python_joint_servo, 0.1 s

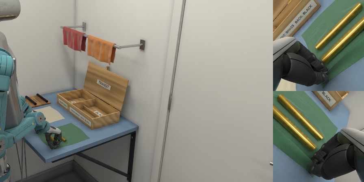R joints -11 10 -42 109 -20 -59 32, 287 -43 815, 0 0 -100, 96 27 0, 0, tips 15 37 125, 21 52 126, 4 50 126. L joints -16 25 -45 118 -31 -70 67, 252 139 816, 0 0 -100, -99 -17 0, 0, tips 15 -38 126, 22 -53 126, 4 -50 126. Torso joints 426. Base. Camera -52 -1382 1675, 49 80 -36, 87 -49 9
right.servo_j([-0.194, 0.183, -0.731, 1.906, -0.355, -1.032, 0.556])
right.gripper.move(0.000)
right.move_thumb(0.015, 0.037, 0.125)
right.move_index(0.021, 0.052, 0.126)
right.move_middle(0.004, 0.050, 0.126)
left.servo_j([-0.273, 0.429, -0.793, 2.056, -0.541, -1.227, 1.166])
left.gripper.move(0.000)
left.move_thumb(0.015, -0.038, 0.126)
left.move_index(0.022, -0.053, 0.126)
left.move_middle(0.004, -0.050, 0.126)
torso.move(0.426)
base.move(0.000, 0.000, 0.000)

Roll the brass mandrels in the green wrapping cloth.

right.servo_j([-0.195, 0.183, -0.731, 1.898, -0.358, -1.027, 0.558])
right.move_thumb(0.015, 0.040, 0.124)
right.move_index(0.021, 0.049, 0.125)
right.move_middle(0.004, 0.049, 0.125)
left.servo_j([-0.274, 0.430, -0.794, 2.048, -0.543, -1.224, 1.168])
left.move_thumb(0.018, -0.064, 0.115)
left.move_index(0.019, -0.034, 0.118)
left.move_middle(0.005, -0.043, 0.122)
base.move(0.000, 0.000, -0.001)
